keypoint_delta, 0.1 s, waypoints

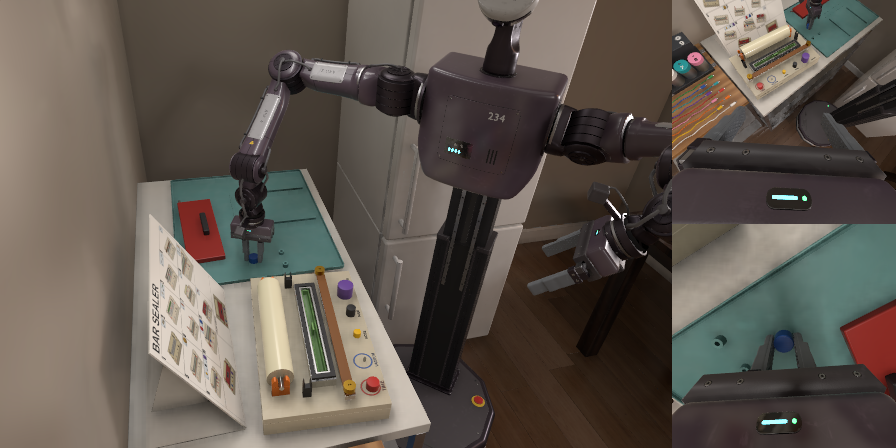R -175 931 1160, 0 100 0, -99 0 13, 27. L 388 542 685, -59 74 33, 49 0 87, 110. Base. Camera 1830, 4 57 82, 100 -6 0

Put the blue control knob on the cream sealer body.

R502478498490501502509500499 L500500500 B500500500
